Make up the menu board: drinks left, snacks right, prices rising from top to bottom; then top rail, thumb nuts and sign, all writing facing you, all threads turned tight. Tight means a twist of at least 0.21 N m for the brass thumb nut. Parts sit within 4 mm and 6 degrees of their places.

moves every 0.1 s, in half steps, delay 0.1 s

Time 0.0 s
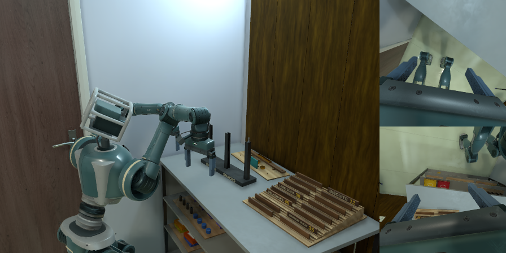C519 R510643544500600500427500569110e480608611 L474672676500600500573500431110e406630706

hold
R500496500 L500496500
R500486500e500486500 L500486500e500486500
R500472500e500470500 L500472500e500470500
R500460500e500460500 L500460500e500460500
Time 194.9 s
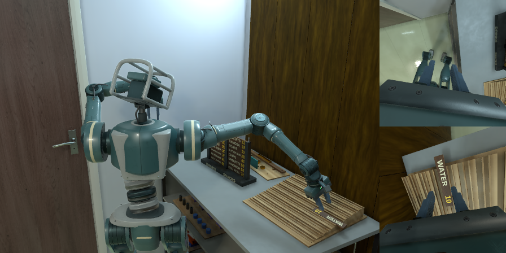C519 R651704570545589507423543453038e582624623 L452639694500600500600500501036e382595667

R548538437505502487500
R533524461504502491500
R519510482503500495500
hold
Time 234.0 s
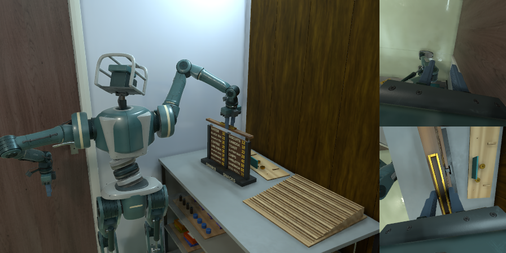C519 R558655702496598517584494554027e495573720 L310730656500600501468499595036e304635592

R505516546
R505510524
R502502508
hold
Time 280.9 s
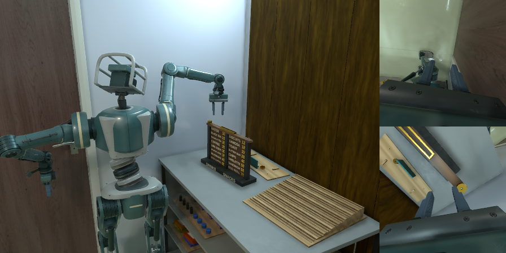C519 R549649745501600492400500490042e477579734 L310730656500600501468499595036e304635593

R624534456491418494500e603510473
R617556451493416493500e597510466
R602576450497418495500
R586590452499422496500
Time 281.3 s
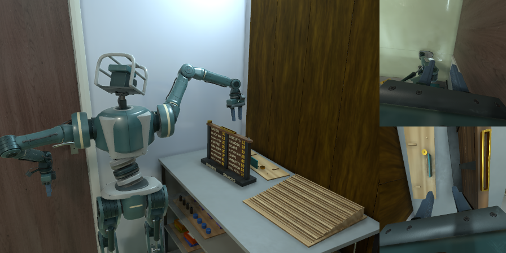C519 R577657735511599487425500434042e500581727 L310730656500600501468499595036e304635592

R580600451500422498500e580540473
R576602452500422498500e577556486
R574604452502424498500e576568484
R570604455502430498500e576578480
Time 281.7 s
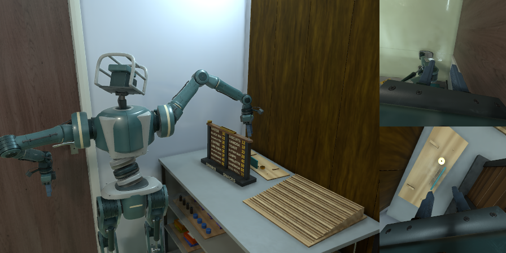C519 R595678725516599495475499403042e519589721 L310730656500600501468499595036e304635593

R560604465500446498500e563588491
R545600481500464498500e551584491
R529584490502482498500e538564486
R516564497502494498500
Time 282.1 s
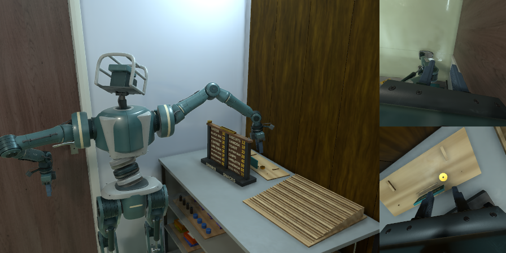C519 R607700717517599502516499401042e533607718 L310730656500600501468499595036e304635592

R506532501
hold
R500500502
hold
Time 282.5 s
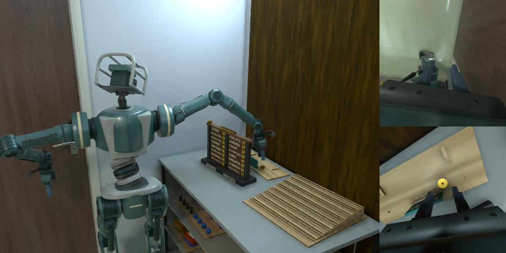C519 R609709717518598503519499402042e537614716 L310730656500600501468499595036e304635593

R500502500
R502520500
R506542501
R509554502
R509556502
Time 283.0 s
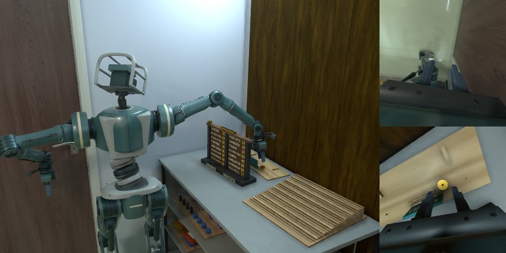C519 R610714717518598503519499402042e538617715 L310730656500600501468499595036e304635593

R509548502
R506536501
R502520502
hold
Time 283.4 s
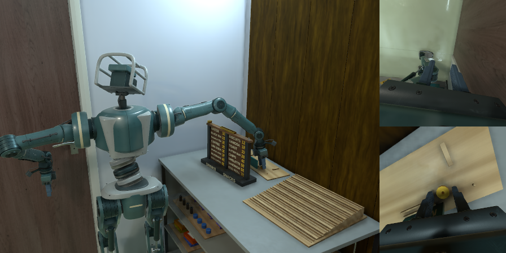C519 R612724717518598503519499402042e541626712 L310730656500600501468499595036e304635593

R500500500
R500500500500500500460
R500500500500500500460
R500500500500500500460
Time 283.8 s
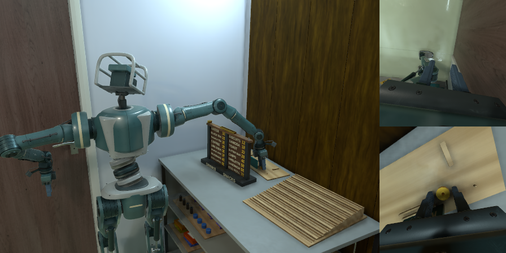C519 R612725717518598503519499402040e541626712 L310730656500600501468499595036e304635593

hold
R500500500
hold
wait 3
Re496504509
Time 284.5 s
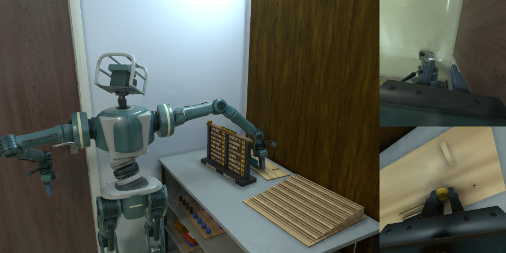C519 R612725717518598503519499402027e541626712 L310730656500600501468499595036e304635593

hold
Re498508511
Re495510515
hold
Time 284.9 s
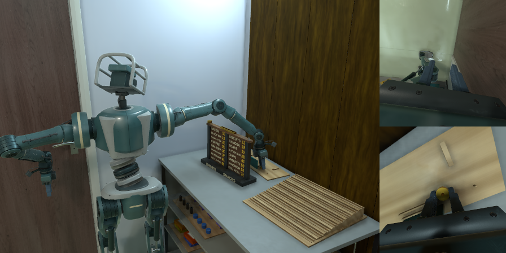C519 R612725717518598503519499402027e541627714 L310730656500600501468499595036e304635592

Re495508513
R498502502e493510516
Re494508511
hold
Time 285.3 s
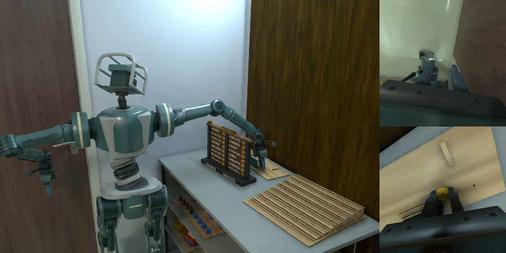C519 R612725717518598503519499402027e539629717 L310730656500600501468499595036e304635593

hold
R500480500
R500456500
R500432500
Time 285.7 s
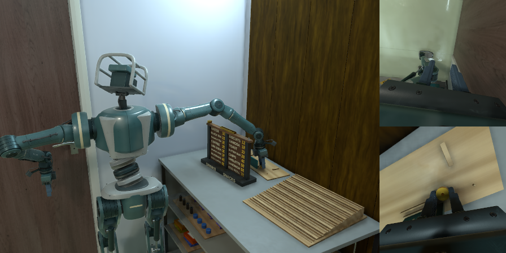C519 R612722717518598503519499402027e538629718 L310730656500600501468499595036e304635592

R499416496500496500500
R495396487500482500500
R489380476500466502500
R485372466498452502500
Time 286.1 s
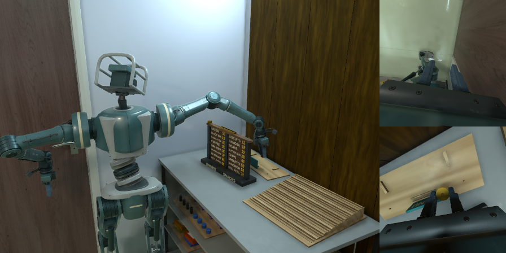C519 R611702715517598505528500404027e534619723 L310730656500600501468499595036e304635592

R481372457498440500500
R480376453500436500500
R478376451500434500500
R469386441498430500500
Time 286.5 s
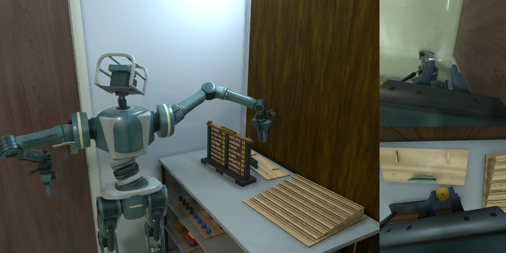C519 R606674706513598512567500426027e529606723 L310730656500600501468499595036e304635592

R459404429498428502500e494458471
R452436424498434502500e498474480
R448466425498442500500e498488490
R446490427498450500500e504506499
